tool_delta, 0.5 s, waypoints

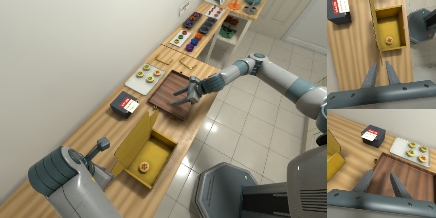R 89 711 484, -64 75 15, 24 1 97, 62. L -180 576 69, 5 99 9, 85 0 -52, 30. Base. Camera 810, 3 86 51, 100 -4 0

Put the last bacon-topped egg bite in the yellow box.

R568700573494501507500 L500500500 B500500500
